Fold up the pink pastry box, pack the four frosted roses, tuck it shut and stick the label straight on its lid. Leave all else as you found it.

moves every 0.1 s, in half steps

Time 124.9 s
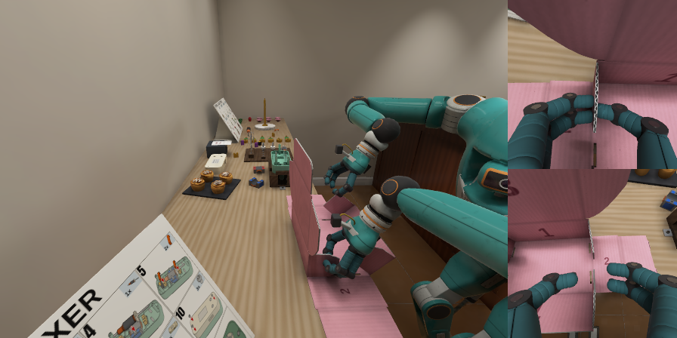C523 R564589411441580499500500600036t500473630i512526631m488526630e609538486 L548609352446584502503499600000t500510628i512495630m488495631e601551280

hold
hold
R500502498
R501502498
hold
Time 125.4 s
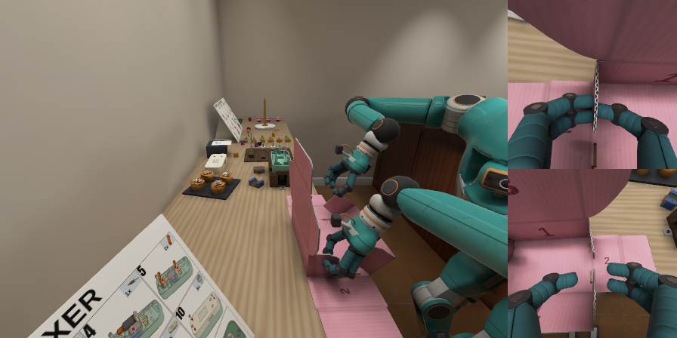C523 R564589411441581500500500600036t500473630i512526631m488526630e609538485 L548609352446584502503499600000t500510628i512495630m488495631e601551280

R500502500
hold
hold
R496536501501500504500 Li500509496m500513490
R492570502500500508500
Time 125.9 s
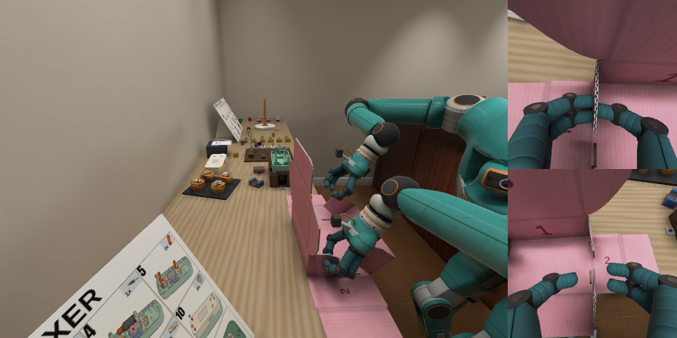C523 R564594411439579500499500600036t500473630i512526631m488526630e609540485 L548609352446584502503499600000t500510628i512495630m488495631e601551280

R490584502500498508500
R488578503499498511500e506546499
R484570502499500511500
R480556501499500511500
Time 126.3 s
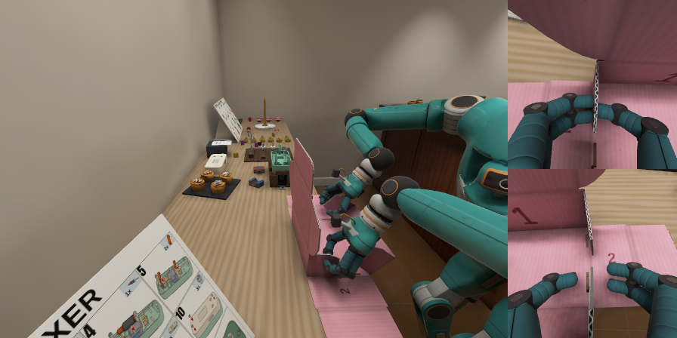C523 R561610412433575499499500600036t500473630i512526631m488526630e610551485 L548609352446584502503499600000t500510628i512495630m488495631e601551280

R469530500500500508500
R460508498500500506500
R456500497500500506500
R456504497501500506500
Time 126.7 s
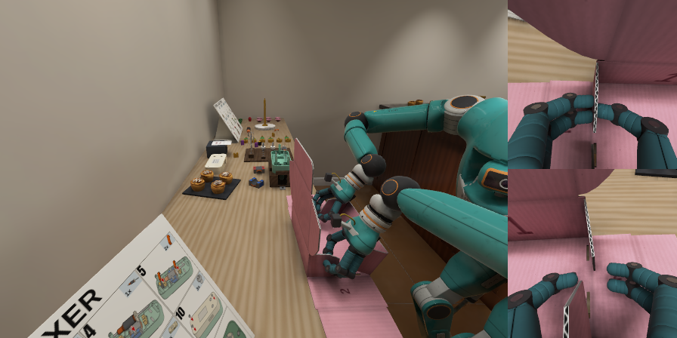C523 R553612411430571499499500600036t500473630i512526631m488526630e609553484 L548609352446584502503499600000t500510628i512495630m488495631e601551280

R462508495501500506500 Lt500490495m500513489
R468508496
R475512498
R479512499500502502500
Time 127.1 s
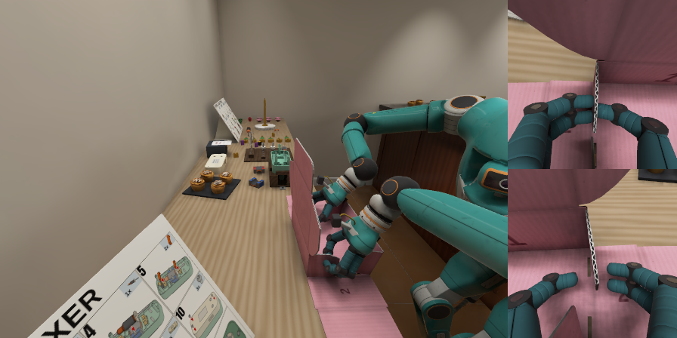C523 R546613411429570499499500600036t500473630i512526631m488526630e608555481 L548609352446584502503499600000t500510628i512495630m488495631e601551280

R489510499
hold
hold
R498504500500500502500
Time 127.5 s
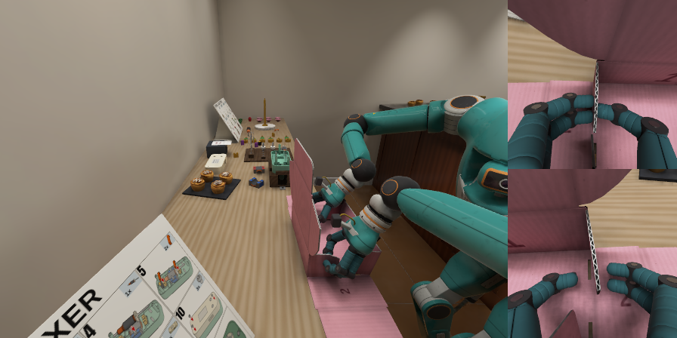C523 R546614410429570499499500600036t500473630i512526631m488526630e608555481 L548609352446584502503499600000t500510628i512495630m488495631e601551280

hold
hold
R500508500
R500512500
hold
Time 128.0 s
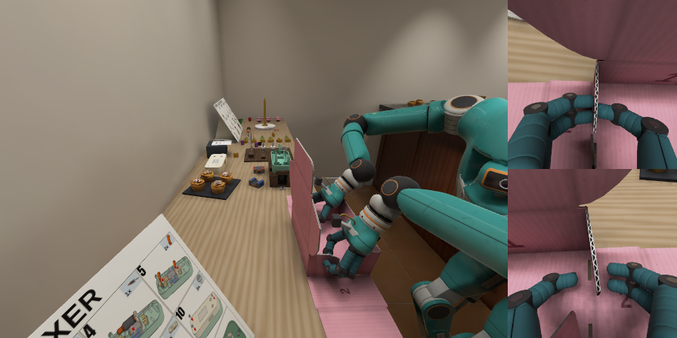C523 R545614410429570499499500600036t500473630i512526631m488526630e608555481 L548609352446584502503499600000t500510628i512495630m488495631e601551280

hold
hold
Rt500506500i500495500m500495500
hold
Ri500495500
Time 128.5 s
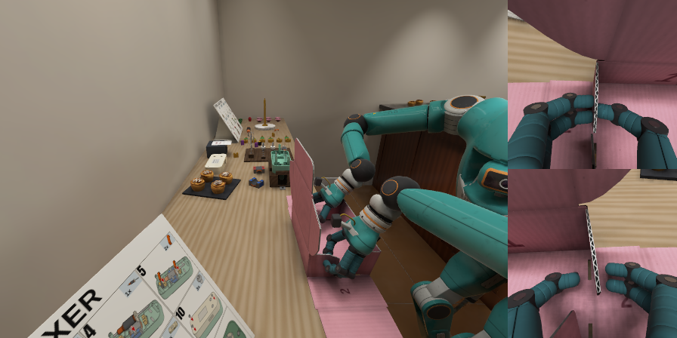C523 R545614410429571499498500600029t500477630i512523631m488523630e608555481 L548609352446584502503499600000t500510628i512495630m488495631e601551280

Ri500495500m500495500
Rt500501500i500495500m500495500
Rt500502500i500495500 Lt500490496m500514488
Rt500503500i500495500m500495500
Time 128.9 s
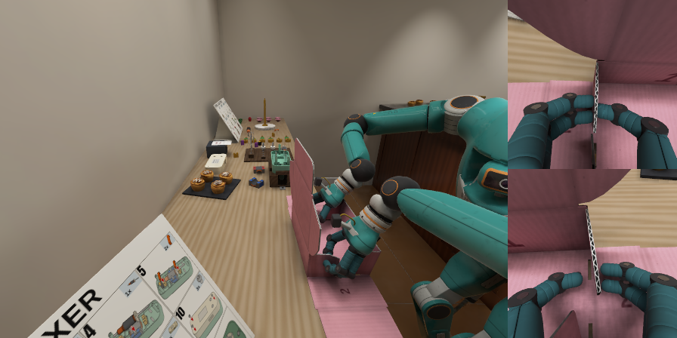C523 R545614410429571499498500600021t500479630i512517631m488518630e608555481 L548609352446584502503499600000t500510628i512495630m488495631e601551280

Rt500504500i500495500m500495500
Rt500504500i500495500
Rt500504500i500495500m500495500
Rt500504500i500495500m500495500
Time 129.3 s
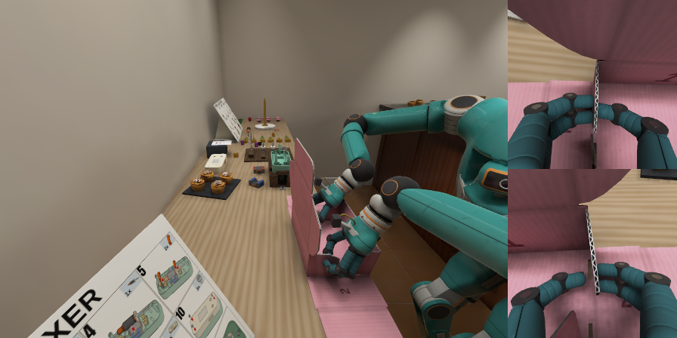C523 R545614410429571499498500600012t500484630i512512631m488513630e608555481 L548609352446584502503499600000t500510629i512495630m488496630e601551280

Rt500504499i500495500
Rt500504499i500495500m500495500
Rt500504500i500495500m500495500
Rt500504500m500495500
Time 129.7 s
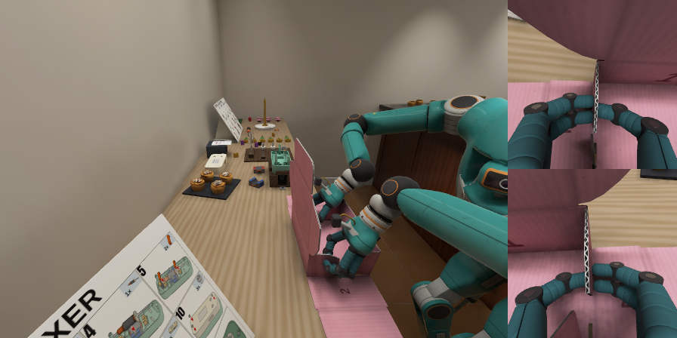C523 R545614410429571499498500600002t500488629i512507631m488508630e608555481 L548609352446584502503499600000t500510629i512495630m488496630e601551280

Rt500501498i500498498m500499499
Rt500505496i500495496m500497497
Rt500510493i500491494m500493495
Rt500511493i500491494m500493495
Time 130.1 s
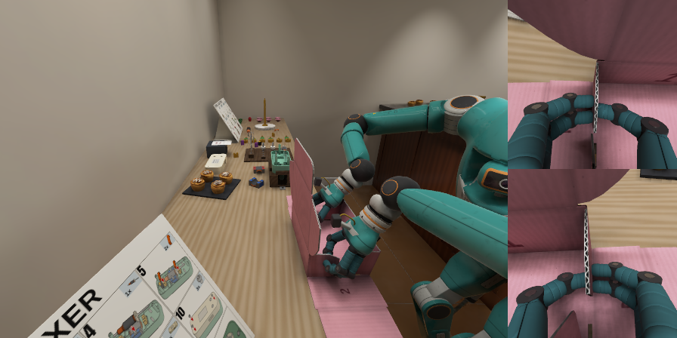C523 R545615410429571499499500600000t500490628i512505630m488506629e608555481 L548609352446584502503499600000t500510629i512495630m488496630e601551280

Rt500511493i500489494m500492495
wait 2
R502508500500500508500
R502508500501500512500
R502508500502500514500
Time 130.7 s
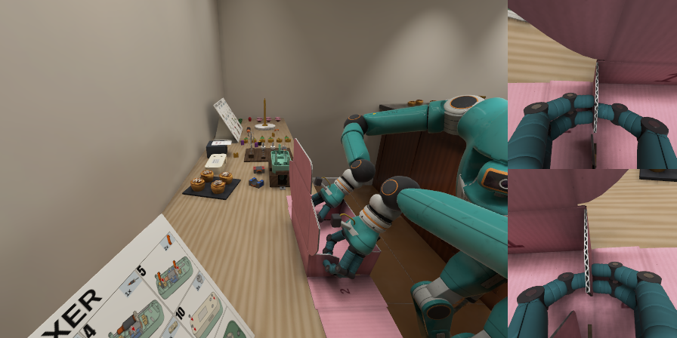C523 R545614411428570498499501600000t500490628i512505631m488506629e608556481 L548609352446584502503499600000t500510629i512495630m488496630e601551280

R501510498500500516500e501510496
R503512495501500518500e486480485
R502514500503502518500e476456477
R502516501504502516500e482472480
